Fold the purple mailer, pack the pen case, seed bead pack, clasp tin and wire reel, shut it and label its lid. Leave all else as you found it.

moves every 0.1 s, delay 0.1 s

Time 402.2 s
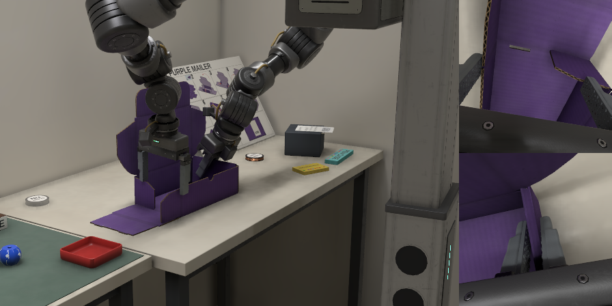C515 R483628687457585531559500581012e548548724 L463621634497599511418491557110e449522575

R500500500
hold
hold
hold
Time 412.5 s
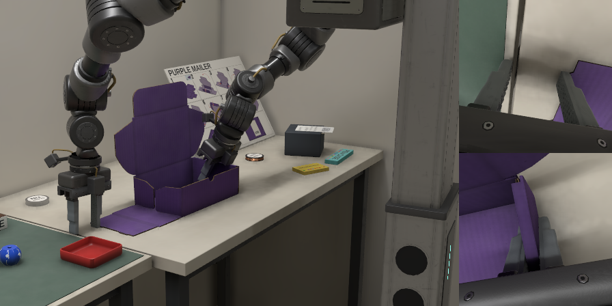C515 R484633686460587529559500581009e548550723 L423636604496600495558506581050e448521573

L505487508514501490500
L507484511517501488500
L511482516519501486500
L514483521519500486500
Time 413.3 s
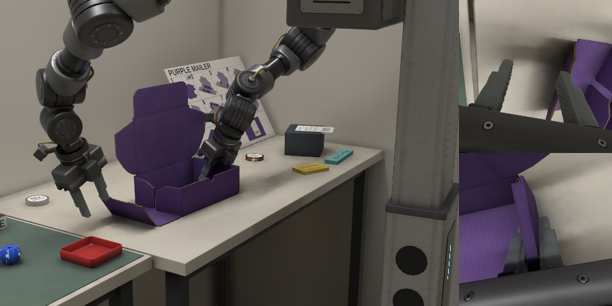C515 R484633686460587529559500581009e548550723 L430625614526590536553456573051e445519557

L512523516496500503500
L503520508491500507500
L500514501487500509500
L500510500487500510500
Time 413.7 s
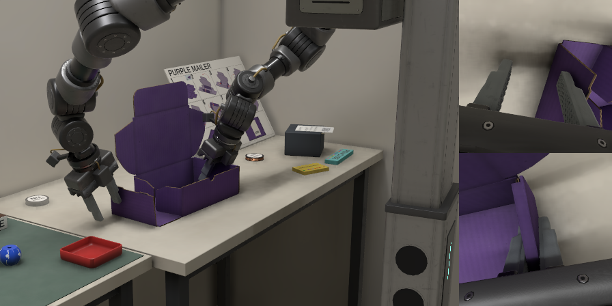C515 R484633686460587529559500581009e548550723 L433632619522593530555463575051e447523564

L501503503497499508500
L503495506509498505500
L506488508517498505500
L508483511519498506500
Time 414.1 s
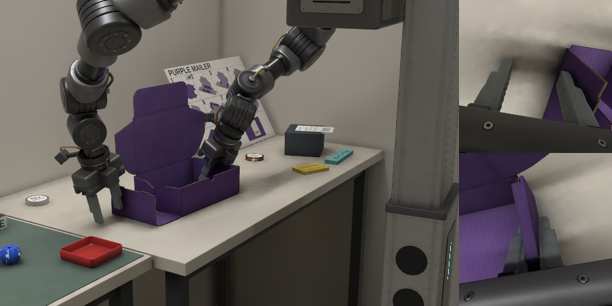C515 R484633686460587529559500581009e548550723 L434632619513595528557470577051e447522560

L510481515518498508500
L512481518515498510500
L513482520512497512500
L514484520511497512500
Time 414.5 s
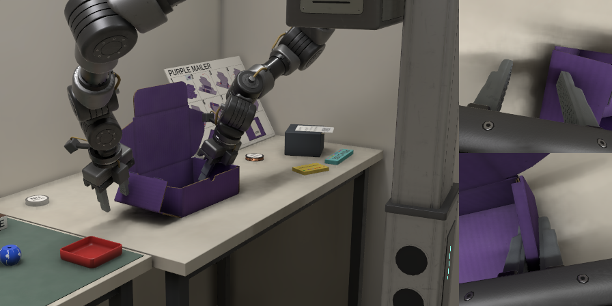C515 R484633686460587529558500581009e548549723 L437625623501587550559459570051e447523544

L515487521511497512500
L516490521509497511500e508512496
L518492523506499507500
L519494525
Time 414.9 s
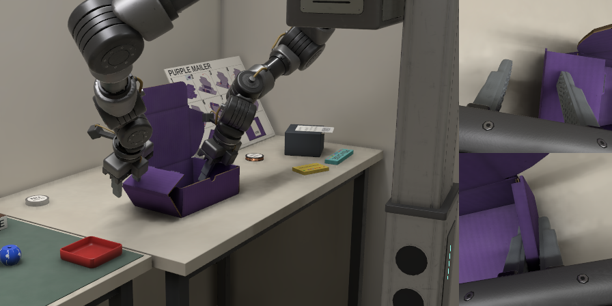C515 R484633686460587529558500581009e548549723 L444618632482577562562460567052e450527539

L520497527
L520500527
L517504522500500499500
L513509516
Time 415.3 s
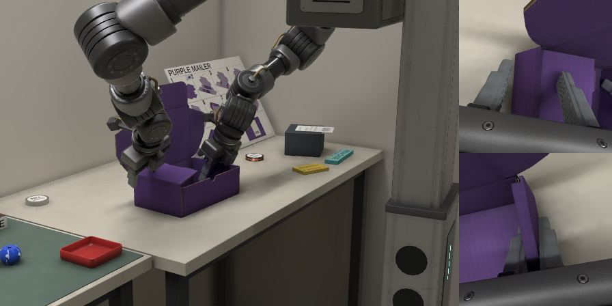C515 R484633686460587528558500581009e548549723 L450617641482576563563460567051e451530545

L505512509496499502500
L501514505491498505500
L500515503488496508500
L499516502487495509500
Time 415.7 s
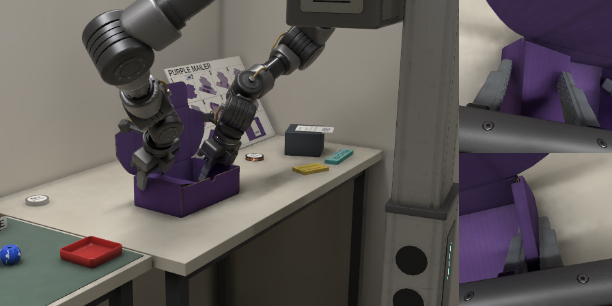C515 R484633686460587528558500581009e548549723 L454621646478579557563467570052e453534554

L499516501487495509500
L498514502488496508500
L498509501492498505500
hold
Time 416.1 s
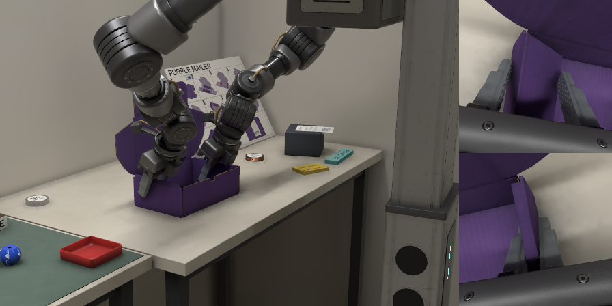C515 R484633686460587528558500581009e548549723 L454627646466584543561485578052e456536562

hold
hold
hold
hold
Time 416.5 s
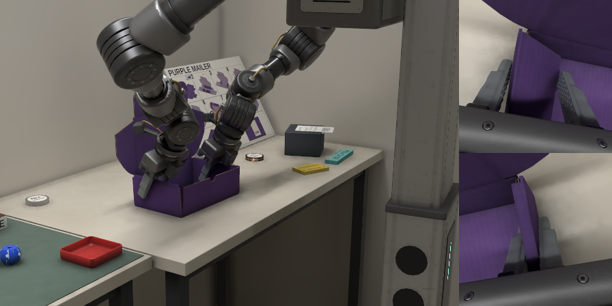C515 R484633686460587528558500581009e548549723 L454627646464584540561488578052e456537563

L496504496497498502490
L493505491494497504490
L491505489493497505460
L492503492494498505460e501500508
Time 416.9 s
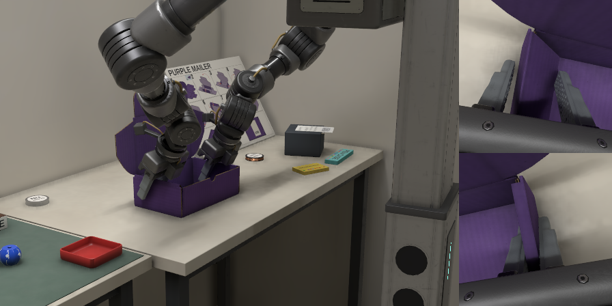C515 R484633686460587528558501581009e548549723 L452628643460585534559496580043e457537565

L495502496496498503460
L495500497497499502470
hold
L499499500
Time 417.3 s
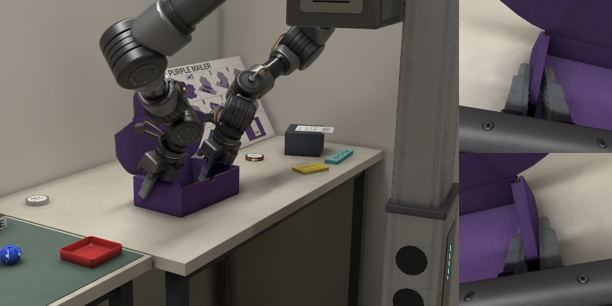C515 R484633686460587528558501581009e548549723 L451628642457585531558500581013e457537566

hold
hold
hold
hold
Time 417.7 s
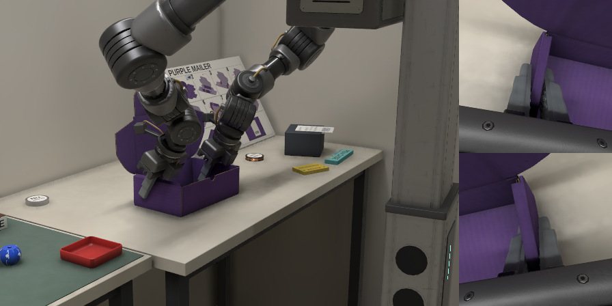C515 R484633686460587528558501581009e548549723 L451628642457585531558500581010e457537566

hold
L500500501
L500499501
hold
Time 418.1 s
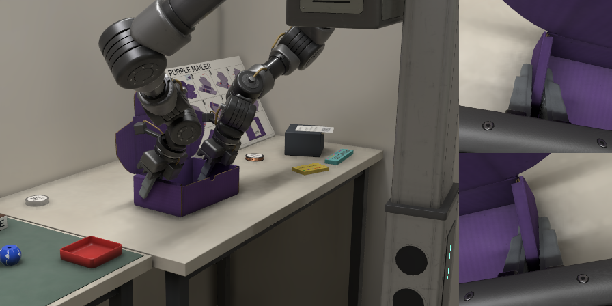C515 R484633686460587528558501581009e548549723 L451628642456585531558501581009e457537566

hold
hold
hold
hold
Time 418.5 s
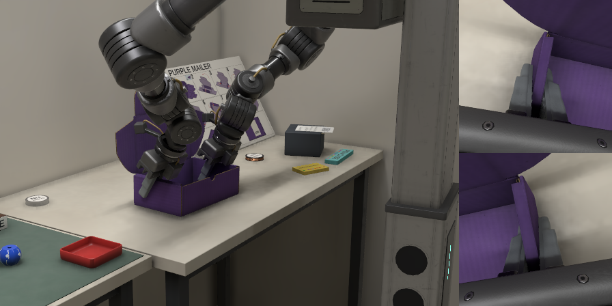C515 R484633686460587528558501581009e548549723 L451628642456585530558501581008e457537566

hold
hold
L500502502
L500508502
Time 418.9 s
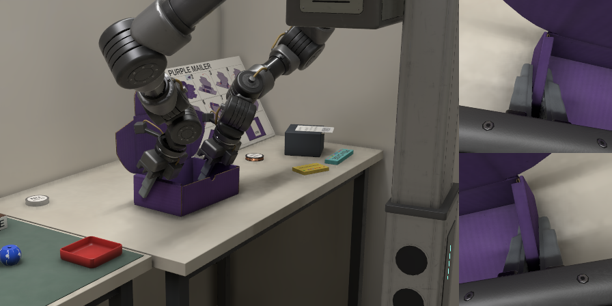C515 R484633686460587528558501581009e548549723 L451628642456585530558501581008e457537566

L501513502
L501515501
L501519501
L501522501499500499509
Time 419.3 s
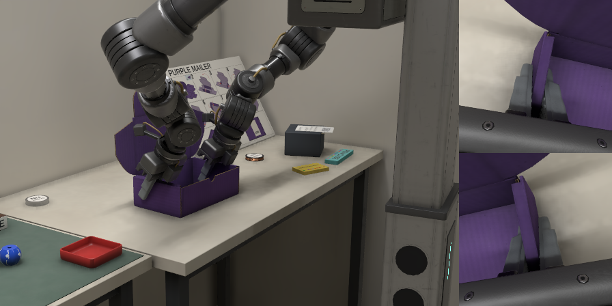C515 R484633686460587528559501581009e548549723 L450629642456584531559500581009e457537567

L501520501
L501519501
hold
hold
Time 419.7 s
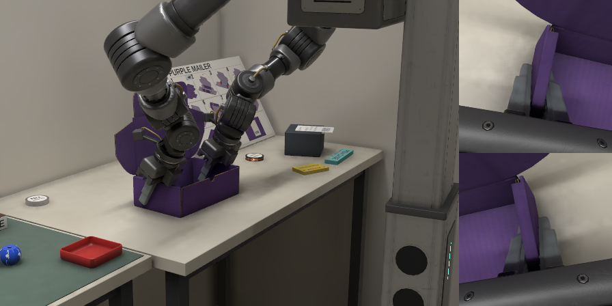C515 R484633686460587529559501581009e548549723 L451632642459587529558500581010e458538568

hold
hold
hold
R498504501504499504516 L499506502503500503515
R498500501 L499502502
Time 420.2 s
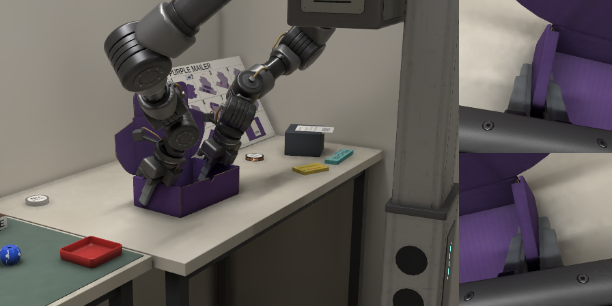C515 R484633686460587529559501581009e548549723 L451632642459587529558500581010e458539568

R498496500 L498497503
R499491499502499503500 L499492502501500503500
R503484496499499499500e506502501 L503485498499500499500
R507478493496500495500e516513492 L508479494496500494500
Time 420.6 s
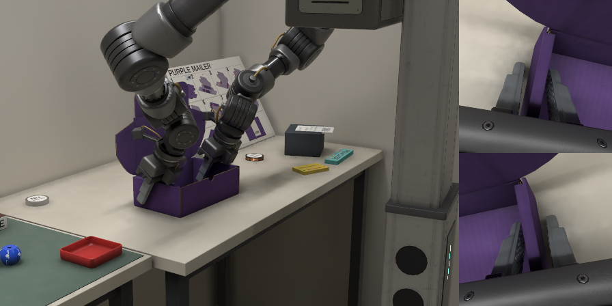C515 R484630686459586529558500581025e549550723 L451630642459586530559500581025e457538566

R508477493495500493500e519520483 L509479492495500493500
R507482494496500494500e517521479 L507483494495500494500
R506486496497500495500 L506487495496500496500
R505488495498500496500 L505488496496500496500
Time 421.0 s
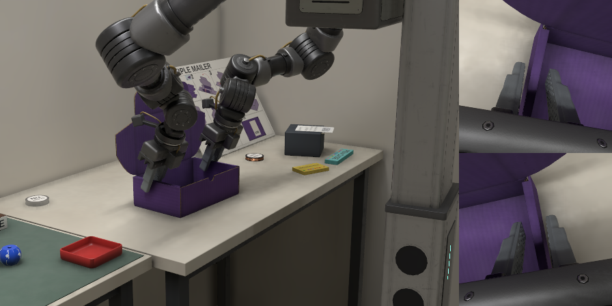C515 R487622683466591523558501582025e556558715 L454622640467591524559500581025e456536565

R504487495498500496500e515528452 L506488496497500496500
R502486493497500497500e522533432 L506488495497500496500
R506489494497500496500e527533415 L507488495496500496500
R509494489497501494500e518522414 L514491499496500494500
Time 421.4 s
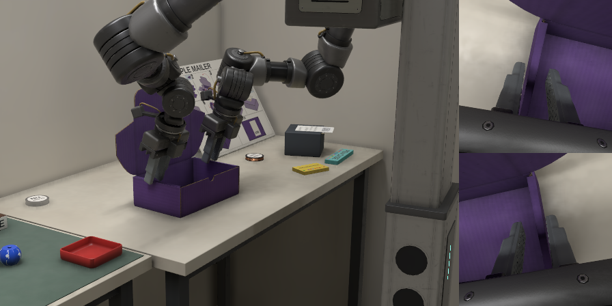C515 R487617681470593519557501582025e561567699 L456618638471594521559500581025e455535566

R509498481496501492500e506510428 L521496504495500493500
R503502483497500494500e500502467 L517503505496500495500
R500508492e501500504 L508508503
R500510500e502500523 L501511501
